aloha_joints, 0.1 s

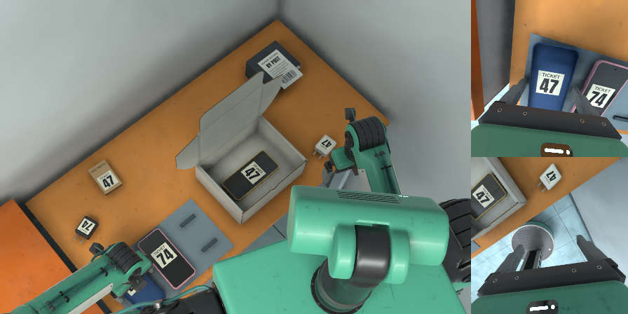R joints -5 6 3 119 6 -114 0, 405 -294 167, 0 0 -100, 0 -100 0, 110. L joints 30 57 -85 106 41 -58 90, 343 301 23, 0 -1 -100, 45 -89 1, 95. Torso joints 932. Base. Camera -76 240 1629, 38 -17 -91, -34 -94 4
[0.518, 0.986, -1.485, 1.857, 0.710, -1.016, 1.568, 0.86, -0.083, 0.099, 0.059, 2.071, 0.113, -1.991, -0.005, 1.00, 0.932, 0.000, 0.000, 0.000]

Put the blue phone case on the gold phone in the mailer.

[0.519, 0.986, -1.485, 1.857, 0.712, -1.016, 1.566, 0.67, -0.083, 0.099, 0.059, 2.071, 0.113, -1.991, -0.005, 1.00, 0.932, 0.000, 0.000, 0.000]
